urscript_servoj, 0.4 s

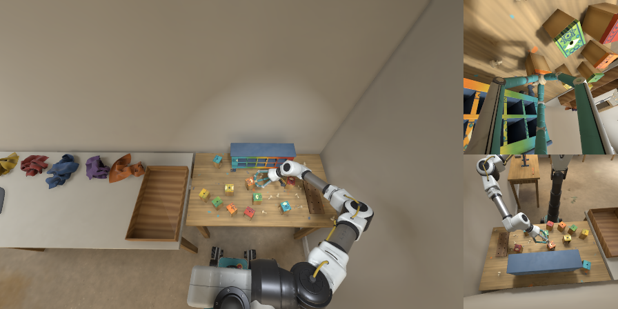R joints 66 49 -96 76 -64 46 76, 571 -126 924, 8 55 -83, -41 78 48, 14, tips 0 -13 199, 13 7 200, -11 6 199. Torso joints 529. Base. Camera 45 -5 2041, 54 5 -84, 8 -100 -1
servoj([1.1489, 0.8506, -1.6800, 1.3305, -1.1228, 0.8000, 1.3337])
rq_move(235)
set_thumb([0.000, -0.013, 0.199])
set_index([0.013, 0.007, 0.200])
set_middle([-0.011, 0.006, 0.199])
set_torso([0.529])
set_base([0.000, 0.000, 0.0000])

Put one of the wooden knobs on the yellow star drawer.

servoj([1.1235, 0.6816, -1.7008, 1.2320, -0.7827, 0.9169, 2.0014])
rq_move(255)
set_thumb([0.000, -0.007, 0.197])
set_index([0.002, 0.001, 0.195])
set_middle([-0.003, 0.004, 0.197])
set_base([0.000, 0.000, -0.0002])
